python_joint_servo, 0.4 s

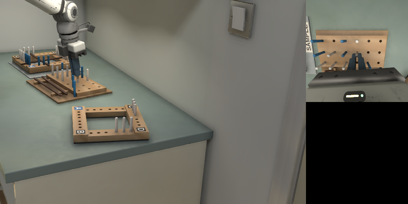R joints -32 47 70 -5 54 23, 665 354 863, 17 3 -98, 18 -98 0, 6. Torso joints 396. Base. Camera 107 -962 1303, 53 77 -36, 83 -55 5
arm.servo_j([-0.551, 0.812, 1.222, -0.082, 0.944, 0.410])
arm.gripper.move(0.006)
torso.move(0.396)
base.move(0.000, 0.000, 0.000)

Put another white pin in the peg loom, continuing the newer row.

arm.servo_j([-0.549, 0.776, 1.198, -0.078, 1.003, 0.402])
arm.gripper.move(0.000)
